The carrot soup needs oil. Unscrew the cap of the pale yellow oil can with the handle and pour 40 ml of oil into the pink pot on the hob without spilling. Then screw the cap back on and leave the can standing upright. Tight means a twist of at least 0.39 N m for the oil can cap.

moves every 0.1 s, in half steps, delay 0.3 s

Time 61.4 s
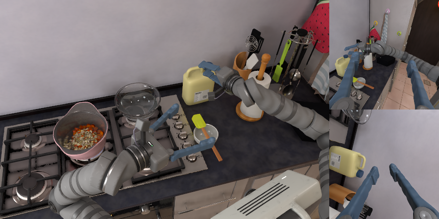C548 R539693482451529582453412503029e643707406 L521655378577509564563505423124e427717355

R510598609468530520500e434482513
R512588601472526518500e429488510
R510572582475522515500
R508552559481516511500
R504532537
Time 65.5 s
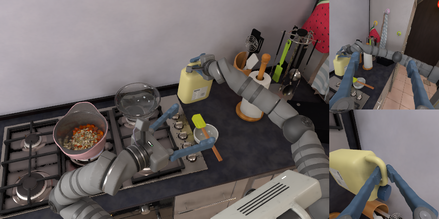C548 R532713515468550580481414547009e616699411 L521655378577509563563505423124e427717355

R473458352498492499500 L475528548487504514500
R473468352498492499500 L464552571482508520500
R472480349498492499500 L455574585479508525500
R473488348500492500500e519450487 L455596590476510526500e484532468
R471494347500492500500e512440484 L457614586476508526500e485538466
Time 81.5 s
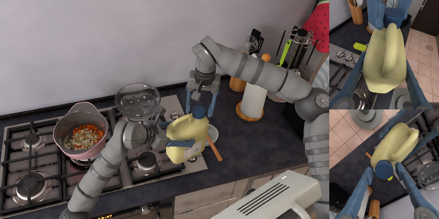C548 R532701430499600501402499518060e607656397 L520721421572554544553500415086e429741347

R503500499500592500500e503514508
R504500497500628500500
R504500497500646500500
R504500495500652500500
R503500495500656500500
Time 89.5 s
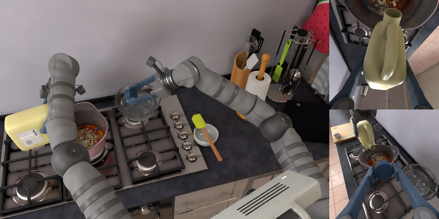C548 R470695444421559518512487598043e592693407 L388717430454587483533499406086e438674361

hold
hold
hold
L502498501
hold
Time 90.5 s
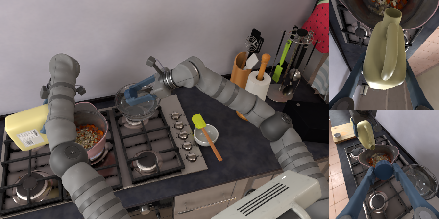C548 R470695444421559518512487598043e592693407 L388717430453587483533500406086e438674361

hold
hold
hold
hold
hold
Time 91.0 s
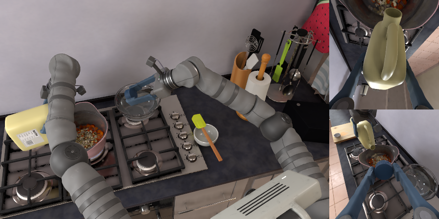C548 R470695444421559518512487598043e592693407 L388717430453587483533500406086e438674361

hold
hold
L502494501498500504500
L502492501497500507500
L504492502496500509500
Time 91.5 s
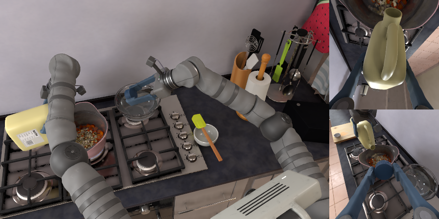C548 R470695444421559518512487598043e592693407 L388717430453587483533500406086e438674361

L504494502495500511500
L505498503498500510500
L504500502498500508500
L504500500499500506500
L503498499498500504500
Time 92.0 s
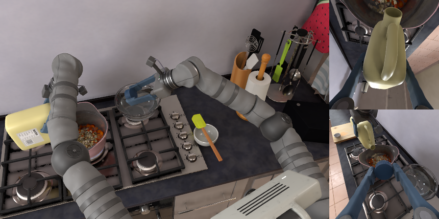C548 R470695444421559518512487598043e592693407 L389717430451585482533499406086e439673361

hold
hold
L500498500499500502500
hold
hold
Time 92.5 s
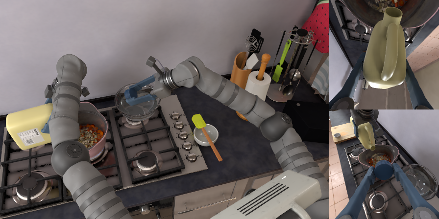C548 R470695444421559518512487598043e592693407 L389717431447583481533499406086e439673361

hold
hold
hold
hold
hold
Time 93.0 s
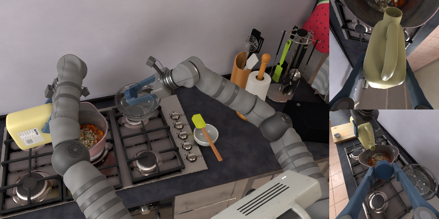C548 R470695444421559518512487598043e592693407 L389717431447582481533499406086e439673361

hold
L502498501499500502500
L502496501
L504496502498500504500
L504494502498500504500
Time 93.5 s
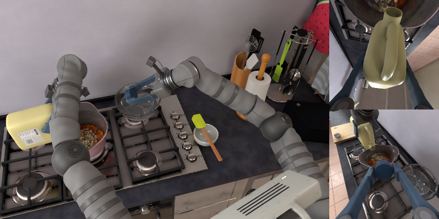C548 R470695444421559518512487598043e592693407 L389717431447582481533499406086e439673361

L504494502497500505500
hold
hold
hold
hold
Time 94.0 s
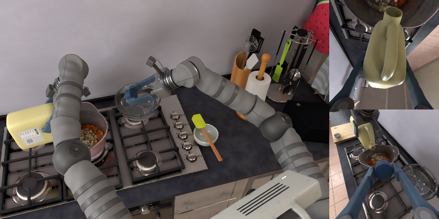C548 R470695444421559518512487598043e592693407 L390716431445581480533499406086e439673362

hold
hold
hold
hold
hold
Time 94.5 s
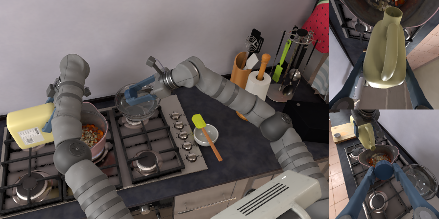C548 R470695444421559518512487598043e592693407 L390716431445581480533499406086e440673362

hold
hold
hold
hold
hold
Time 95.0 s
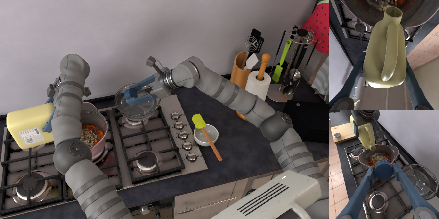C548 R470695444421559518512487598043e592693407 L390716431445581480533499406086e440673362

L504492500499500506500
L508488502497500512500
L512484503494500517500
L512486503494500517500
L509490504
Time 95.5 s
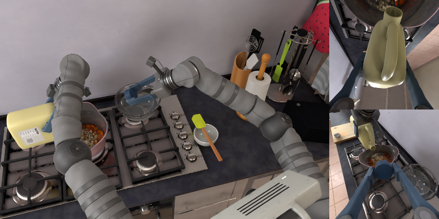C548 R470695444421559518512487598043e592693407 L390716431444581480533499406086e440673362

hold
L502496501
L500496500499500502500
hold
hold
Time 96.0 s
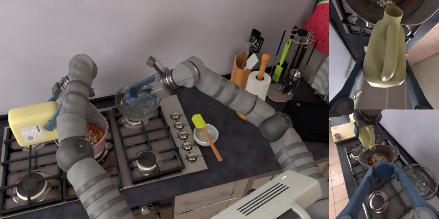C548 R470695444421559518512487598043e592693407 L392714431438575478533499406086e442672363

hold
hold
L498502499502500496500
L495504497504500491500
L487508494508500479500
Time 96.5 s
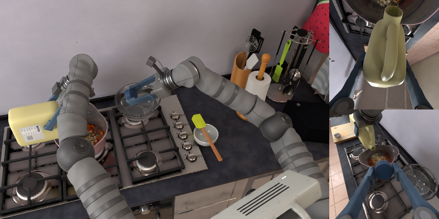C548 R470695444421559518512487598043e592693407 L392714431437574477533499406086e442672363

L482510491511500468500
R501498498 L489504490514500460500
R504498497501498498500 L502494490516500457500
R513496495503492493500 L538474489515500459500
R528492493508484488500 L573458486514498460500
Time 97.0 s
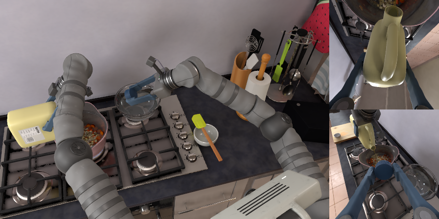C548 R470695444421559518512487598043e592693407 L390715431444580480533499406086e440672362

R543488489510474483500 L606444486514498462500
R555484486513466477500 L625436484513498464500
R562484485513460473500 L637438483513498464500
R563482483514458471500 L644444482514496462500
R566480483514458471500 L649458480514494462500
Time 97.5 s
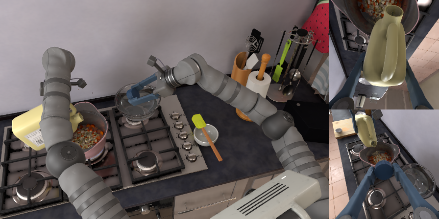C548 R473694443423562514505483598043e594690407 L398711429469594488533499406086e437669357

R566480483516458472500 L653468482516494461500
R568480483516458472500 L653482482516494461500
R568482483516458472500 L651496481514494460500
R568482483516458472500 L644522482514494462500e450570479
R568482483516458470500 L636546485513494464500
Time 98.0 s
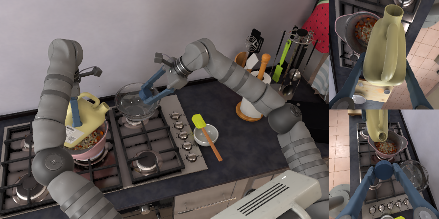C548 R485690440433574501475476594043e596679405 L425701426492600497536500407086e432663348

R568486483516458470500 L629570486514492467500
R568490483516458470500 L621584487513492468500
R568494483514460471500 L621588488513492468500
R568498483514460471500 L622586489514494467500
R567500485514458471500 L630568491515494463500
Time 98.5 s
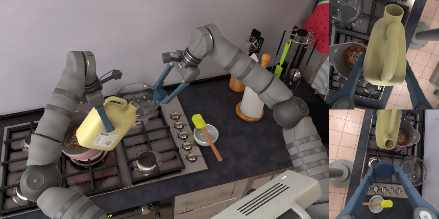C548 R498687437449586493446474580043e595668401 L452706423516598508539501408086e423676344

R567500485516458470500 L639546491516494461500
R569500486516458470500 L648524491518492458500
R569500486516458470500 L654510493520492458500
R570500487516458472500 L653502495521492457500
R569502486514458471500 L648496500523492456500
